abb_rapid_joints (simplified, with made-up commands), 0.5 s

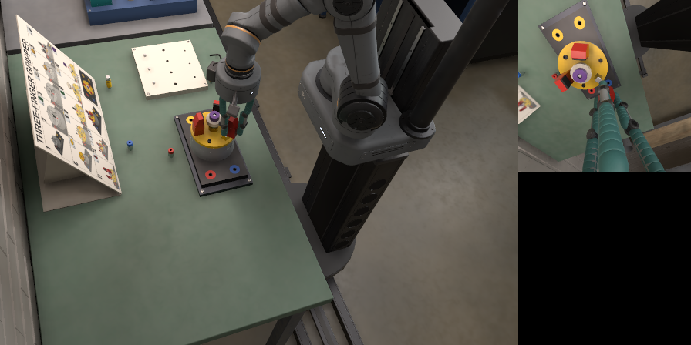R joints -69 99 14 125 -12 47 29, 363 7 166, 0 1 -100, -95 -31 -1, 29. Torso joints 808. Base. Camera 680 738 1138, -29 -49 -82, -93 33 12
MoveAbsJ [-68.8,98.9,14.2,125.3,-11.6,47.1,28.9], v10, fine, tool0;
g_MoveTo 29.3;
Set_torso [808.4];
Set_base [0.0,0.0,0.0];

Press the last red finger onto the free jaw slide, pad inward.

MoveAbsJ [-70.4,102.7,19.6,121.5,-11.5,45.3,45.5], v60, fine, tool0;
g_MoveTo 21.5;
